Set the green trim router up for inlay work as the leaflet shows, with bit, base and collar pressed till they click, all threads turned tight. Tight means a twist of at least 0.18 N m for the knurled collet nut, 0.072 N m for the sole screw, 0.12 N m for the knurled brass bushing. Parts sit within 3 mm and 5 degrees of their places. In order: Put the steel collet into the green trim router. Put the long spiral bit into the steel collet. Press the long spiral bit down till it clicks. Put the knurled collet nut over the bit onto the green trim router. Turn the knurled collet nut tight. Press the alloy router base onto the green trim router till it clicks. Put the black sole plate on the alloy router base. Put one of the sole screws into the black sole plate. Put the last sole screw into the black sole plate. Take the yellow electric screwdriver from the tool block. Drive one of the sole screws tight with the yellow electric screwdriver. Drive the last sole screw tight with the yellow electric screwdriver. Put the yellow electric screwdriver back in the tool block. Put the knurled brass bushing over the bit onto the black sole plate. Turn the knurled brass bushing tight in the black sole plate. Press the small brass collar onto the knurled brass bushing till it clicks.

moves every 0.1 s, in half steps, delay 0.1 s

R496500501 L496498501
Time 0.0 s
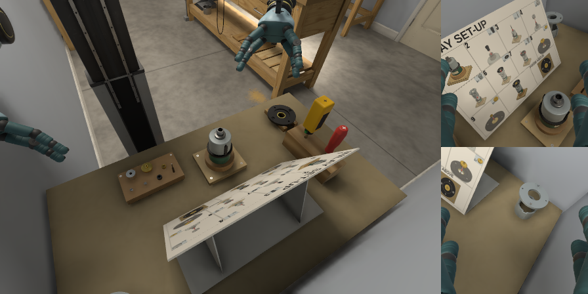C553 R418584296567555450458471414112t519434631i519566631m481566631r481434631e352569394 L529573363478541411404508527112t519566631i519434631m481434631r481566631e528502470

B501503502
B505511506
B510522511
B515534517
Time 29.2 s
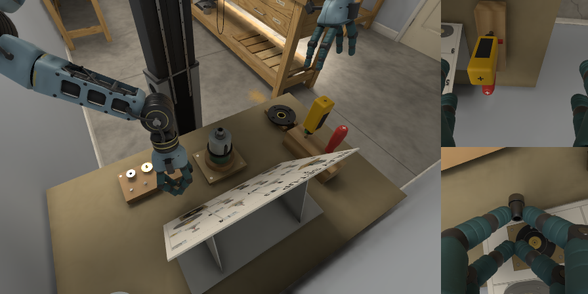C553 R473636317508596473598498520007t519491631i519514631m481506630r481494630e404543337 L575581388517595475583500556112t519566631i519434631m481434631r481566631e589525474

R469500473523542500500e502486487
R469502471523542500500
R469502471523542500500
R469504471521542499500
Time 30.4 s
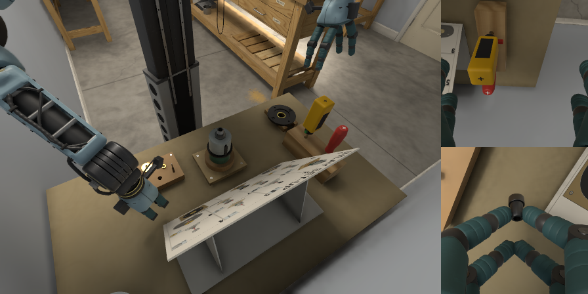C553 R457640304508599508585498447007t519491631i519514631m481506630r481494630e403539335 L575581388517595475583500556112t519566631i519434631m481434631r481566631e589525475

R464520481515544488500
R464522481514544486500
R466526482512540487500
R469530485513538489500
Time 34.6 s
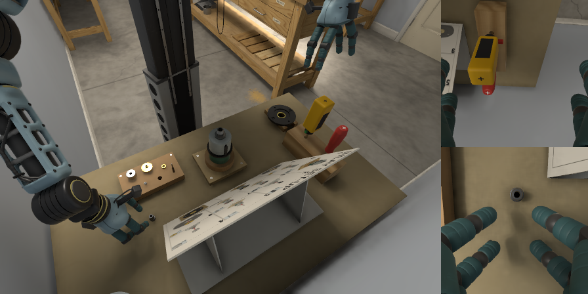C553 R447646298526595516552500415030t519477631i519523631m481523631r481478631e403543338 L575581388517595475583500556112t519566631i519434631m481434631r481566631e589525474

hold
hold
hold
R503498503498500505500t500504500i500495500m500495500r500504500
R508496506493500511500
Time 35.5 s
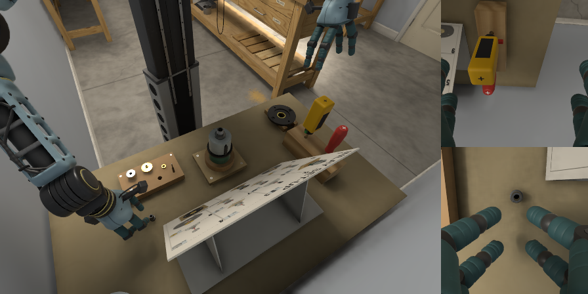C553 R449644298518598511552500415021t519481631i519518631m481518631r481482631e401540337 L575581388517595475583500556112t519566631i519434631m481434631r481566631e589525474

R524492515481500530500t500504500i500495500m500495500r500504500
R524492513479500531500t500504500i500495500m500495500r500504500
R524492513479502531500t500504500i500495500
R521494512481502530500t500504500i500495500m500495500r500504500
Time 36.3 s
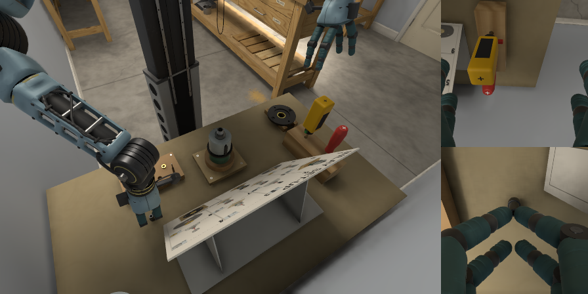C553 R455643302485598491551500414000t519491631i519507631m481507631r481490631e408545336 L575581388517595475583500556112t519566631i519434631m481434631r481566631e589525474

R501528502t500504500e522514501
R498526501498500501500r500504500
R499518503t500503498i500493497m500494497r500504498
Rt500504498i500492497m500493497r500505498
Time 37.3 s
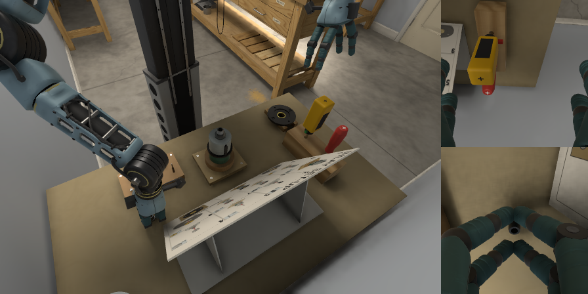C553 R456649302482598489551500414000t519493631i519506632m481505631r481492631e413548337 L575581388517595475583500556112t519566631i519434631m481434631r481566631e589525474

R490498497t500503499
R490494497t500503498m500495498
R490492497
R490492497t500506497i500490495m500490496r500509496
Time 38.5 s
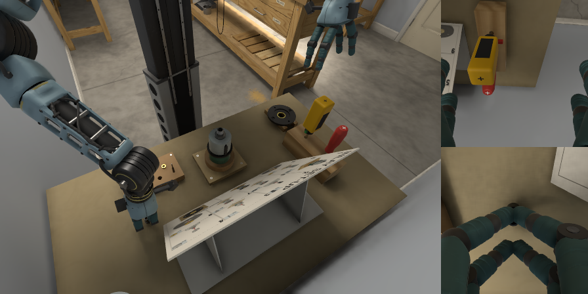C553 R451648299482598489551500414000t519494631i519505631m481504631r481493631e410546336 L575581388517595475583500556112t519566631i519434631m481434631r481566631e589525474

R493492498
R498484501
hold
R501490502
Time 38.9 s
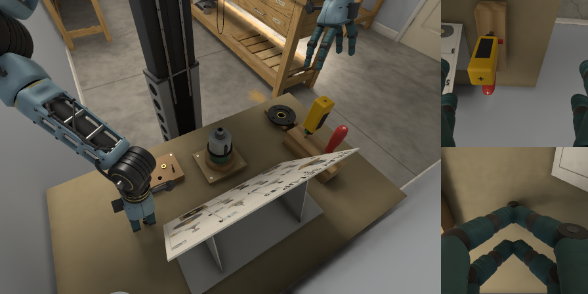C553 R450647299482598489551500414000t519494631i519505631m481504631r481493631e409545336 L575581388517595475583500556112t519566631i519434631m481434631r481566631e589525474

R501496502
hold
hold
R499498503494500508500
R499496503490500519500t500502499i500495497m500496497r500504497
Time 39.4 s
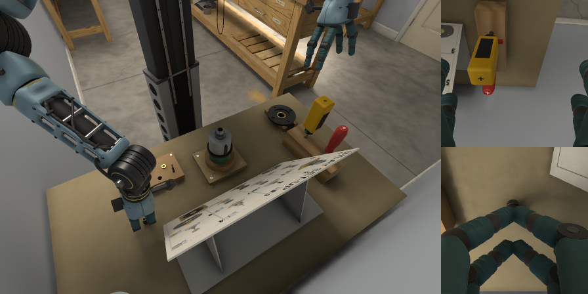C553 R451646299482598489551500414000t519494631i519505631m481504631r481493631e409545336 L575581388517595475583500556112t519566631i519434631m481434631r481566631e589525474

R501494504484500527500t500492500i500508499m500508499r500493499
R501492504480500534500t500485500i500516500m500517500r500486500
R501492504477500538500i500516500
R501492504475500538500
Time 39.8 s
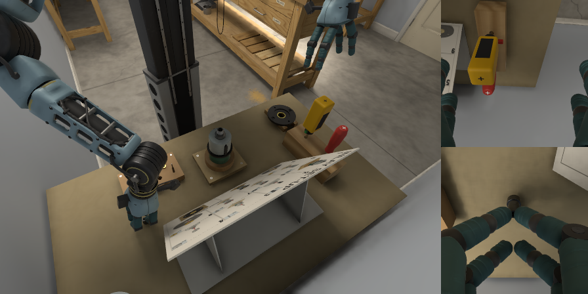C553 R450645299470594482551500414007t519487631i519510631m481510630r481488630e412547336 L575581388517595475583500556112t519566631i519434631m481434631r481566631e589525474

R503492503475500538500i500505500
R501492504476500540500i500501500
R501492504477500538500
R501492504478500535500
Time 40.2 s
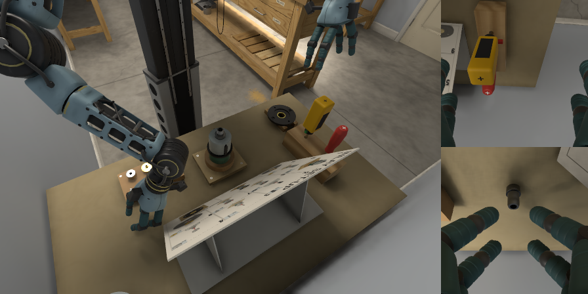C553 R450644299450582470551500414026t519479631i519521631m481521631r481479631e421553337 L575581388517595475583500556112t519566631i519434631m481434631r481566631e589525474

R501494504481498530500
R501496504485498524500
R501496502490500514500
hold
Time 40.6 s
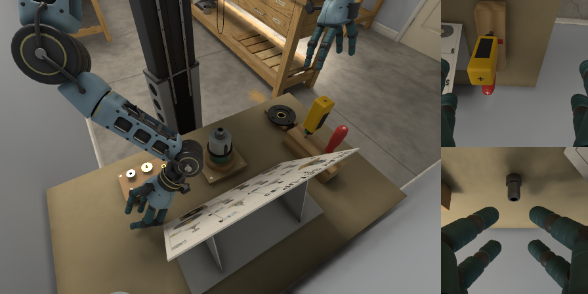C553 R450643299437567462552500414026t519479631i519521631m481521631r481479631e430557339 L575581388517595475583500556112t519566631i519434631m481434631r481566631e589525474

hold
hold
R496508501
R496516501
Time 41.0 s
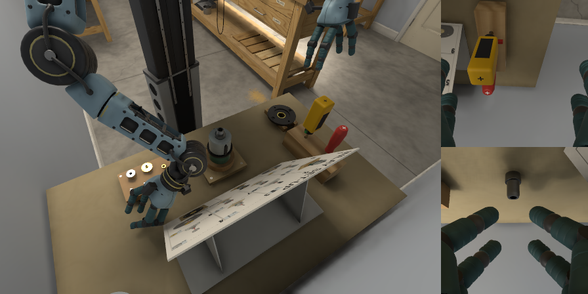C553 R450642299435565461551500414026t519479631i519521631m481521631r481479631e431557340 L575581388517595475583500556112t519566631i519434631m481434631r481566631e589525475

R497522503
R499522503
R499518503
R498514501
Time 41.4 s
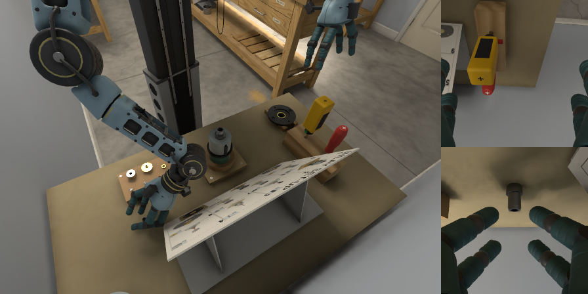C553 R450646299435565461551500414026t519479631i519521631m481521631r481479631e433558341 L575581388517595475583500556112t519566631i519434631m481434631r481566631e589525475

R498508501
hold
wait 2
Rt500504500i500495500m500495500r500505500
hold
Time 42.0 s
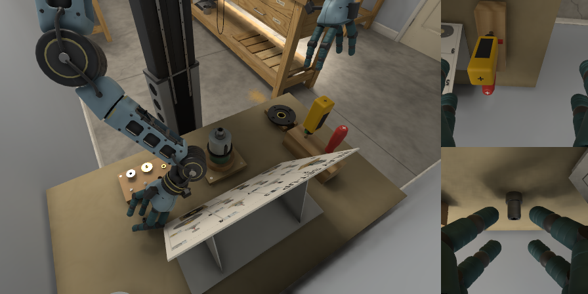C553 R450648299435565461551500414026t519479631i519521631m481521631r481479631e435559342 L575581388517595475583500556112t519566631i519434631m481434631r481566631e589525475

Rm500495500r500505500
Rt500504500i500495500m500495500r500505500
Rt500504500i500495500m500495500r500505500
Rt500504500m500495500r500505500
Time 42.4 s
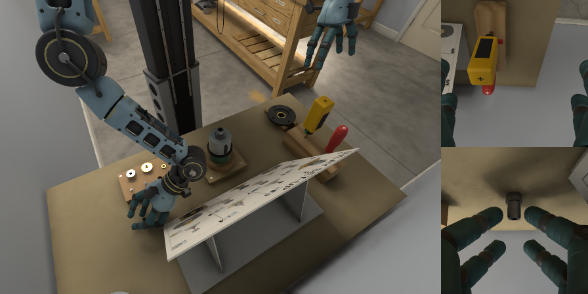C553 R450648299435565461551500414017t519483631i519516631m481516631r481484631e435559342 L575581388517595475583500556112t519566631i519434631m481434631r481566631e589525475

Rt500504500i500495500m500495500r500505500
Rt500504500i500495500m500495500r500505500
Rt500499500i500501500m500495500r500505500
Ri500501500m500495500r500505500
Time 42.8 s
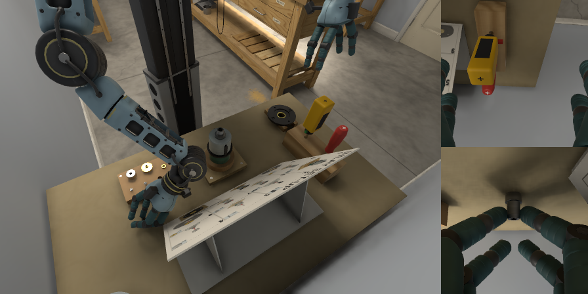C553 R450648299435565461551500414009t519487631i519512631m481510631r481490631e435559342 L575581388517595475583500556112t519566631i519434631m481434631r481566631e589525475

Rt500501500i500498499m500497500r500503500
Rt500505499i500492498m500496498r500504498
Rt500506498i500490496m500494496r500506496
Rt500506498i500490497
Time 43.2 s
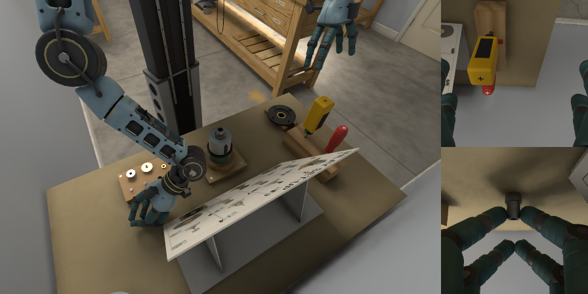C553 R450648299435565461551500414009t519487631i519512631m481507631r481493631e435559342 L575581388517595475583500556112t519566631i519434631m481434631r481566631e589525475

Rm500494497r500506497
hold
hold
R496498501504500494500
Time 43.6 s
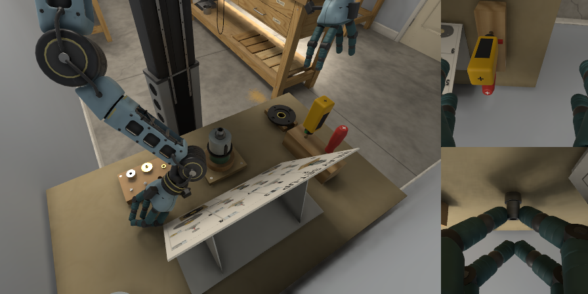C553 R450648299435565461551500414007t519487631i519511631m481506630r481494630e435559342 L575581388517595475583500556112t519566631i519434631m481434631r481566631e589525475

R494496500508500487500
R489496498515500476500
R485498495520500467500
R484498491523500462500e427462475
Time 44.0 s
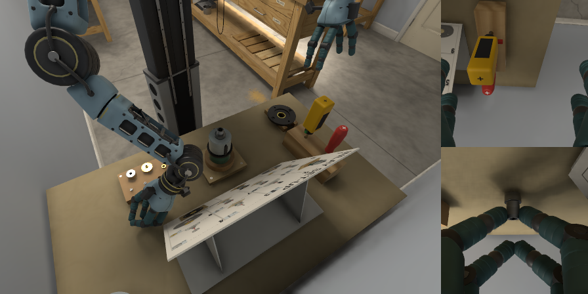C553 R450647299439570463551500414007t519487631i519511632m481506630r481494630e430558341 L575581388517595475583500556112t519566631i519434631m481434631r481566631e589525475

R482500491524500460500
R484500491525500457500
R483502493525500457500
R484502491525500457500
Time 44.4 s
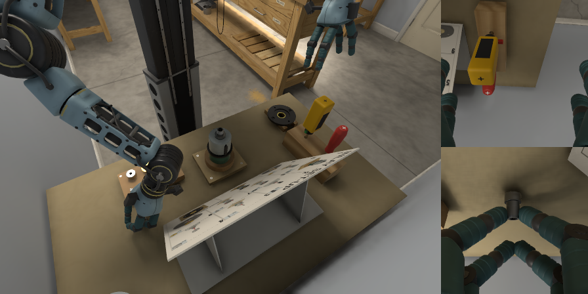C553 R447648298456586474551500414007t519487631i519511632m481506630r481494630e418551337 L575581388517595475583500556112t519566631i519434631m481434631r481566631e589525475

R485504493526500459500
R485506493526500459500
R485508493524500460500
R487508492524500460500
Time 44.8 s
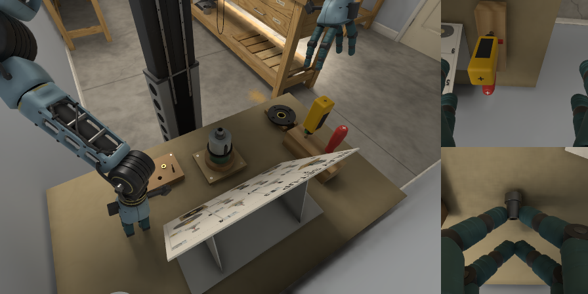C553 R445649297478597488552501414007t519487631i519511632m481506630r481494630e409546336 L575581388517595475583500556112t519566631i519434631m481434631r481566631e589525475

R488508491522500460500
R489508493520500466500
R490508495515500471500
R493506498
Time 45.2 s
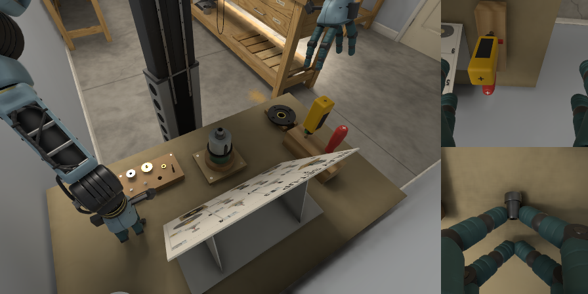C553 R444651295500600501552501415007t519487631i519511632m481506630r481494630e406544336 L575581388517595475583500556112t519566631i519434631m481434631r481566631e589525474

R494504500502500493500
R496502499497500503500
R496502499494500508500
R498502501494500508500
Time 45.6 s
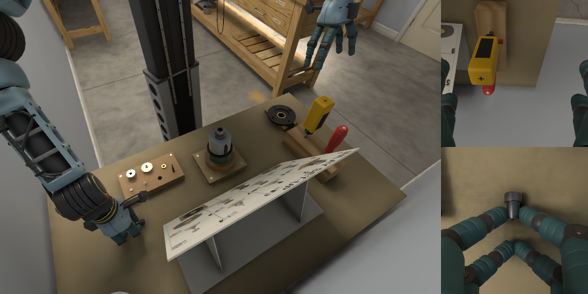C553 R443652295507600504552500415007t519487631i519511632m481506630r481494630e406544337 L575581388517595475583500556112t519566631i519434631m481434631r481566631e589525474

R498502501493500509500
R498502501494500508500
R498500501496500508500
R499500503498500505500
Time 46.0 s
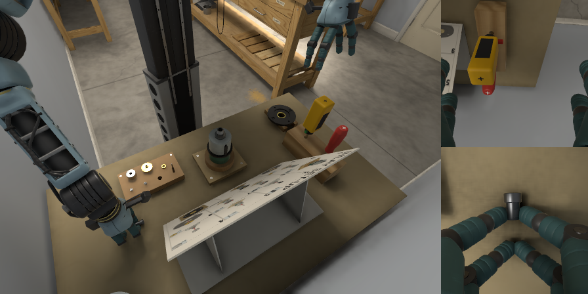C553 R442652294502600501552500415007t519487631i519511632m481506630r481494630e406544337 L575581388517595475583500556112t519566631i519434631m481434631r481566631e589525474

R499500503
hold
hold
Rt500504499i500493498m500496499r500504499
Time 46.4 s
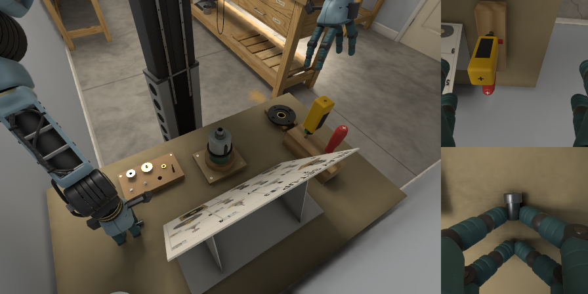C553 R442653294500600500552500415007t519487631i519511632m481506630r481494630e407544337 L575581388517595475583500556112t519566631i519434631m481434631r481566631e589525474

Rt500501499i500498499m500499499r500501499
Rt500499500i500501500m500501500r500499500
Rt500497500i500503500m500503500r500497500
Rt500495500i500505500m500505500r500495500
